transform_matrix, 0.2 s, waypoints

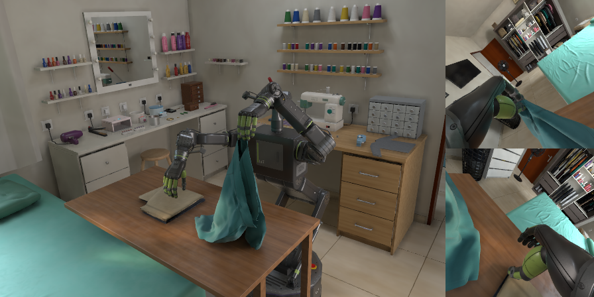R 621 -139 954, 0 0 -100, 97 25 0, 60, tips 15 9 125, 21 85 125, 4 85 125, -13 85 121, -28 87 109. L 566 176 1244, 42 0 -91, -91 -1 -42, 0, tips 15 -43 125, 22 -53 126, 3 -48 124, -12 -46 122, -28 -49 109. Base. Camera 1557 911 1644, -72 -61 -34, -63 78 -5
right matrix: -0.254 0.967 0.004 0.621 0.967 0.254 -0.001 -0.139 -0.002 0.003 -1.000 0.954; gripper: 0.060; thumb: 0.015 0.009 0.125; index: 0.021 0.085 0.125; middle: 0.004 0.085 0.125; ring: -0.013 0.085 0.121; little: -0.028 0.087 0.109
left matrix: 0.005 -0.909 0.416 0.566 -1.000 -0.007 -0.004 0.176 0.007 -0.416 -0.909 1.244; gripper: 0.000; thumb: 0.015 -0.043 0.125; index: 0.022 -0.053 0.126; middle: 0.003 -0.048 0.124; ring: -0.012 -0.046 0.122; little: -0.028 -0.049 0.109
base: 0.000 0.000 0.000

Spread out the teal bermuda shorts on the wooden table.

right matrix: -0.255 0.967 0.004 0.620 0.967 0.255 -0.001 -0.139 -0.002 0.004 -1.000 0.956; index: 0.021 0.084 0.125
left matrix: 0.005 -0.909 0.417 0.566 -1.000 -0.008 -0.004 0.177 0.007 -0.417 -0.909 1.246; thumb: 0.022 -0.088 0.095; index: 0.018 -0.024 0.111; middle: 0.005 -0.037 0.118
